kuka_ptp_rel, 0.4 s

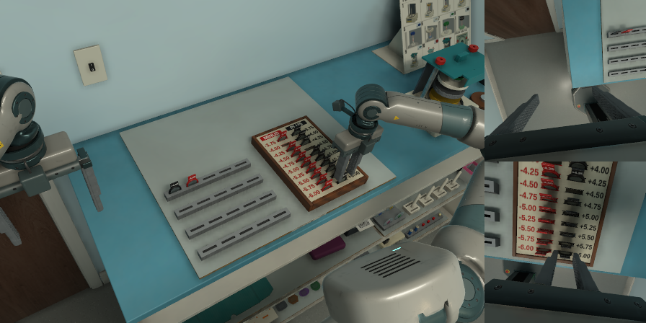R joints 114 71 -101 121 -78 96 -129, 469 -401 73, 0 0 -100, -1 -100 0, 36. L joints 151 45 -122 97 -49 101 -137, 502 318 328, 0 0 -100, 0 -100 0, 128. Torso joints 617. Base. Camera 21 271 917, 55 -38 -74, -52 -85 5

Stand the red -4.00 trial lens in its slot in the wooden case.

R: PTP_REL {A1 0.83, A2 -9.12, A3 0.44, A4 -3.26, A5 2.90, A6 -1.30, A7 5.52}
L: PTP_REL {A1 -0.09, A2 0.00, A3 -0.03, A4 -0.06, A5 -0.05, A6 -0.04, A7 -0.06}
